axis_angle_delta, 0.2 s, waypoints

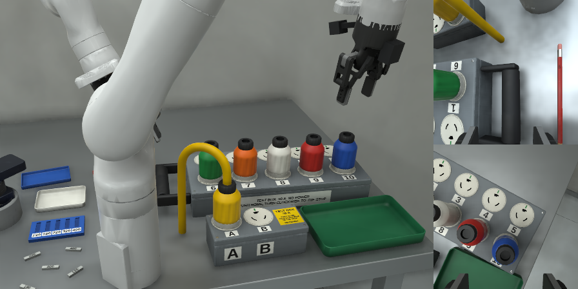R 495 -517 235, 5 17 -98, 96 -29 0, 68. L 244 -176 132, 8 -49 -87, -64 64 -42, 52. Camera -339 -800 557, 71 53 -46, 60 -80 0

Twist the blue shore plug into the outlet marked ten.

done
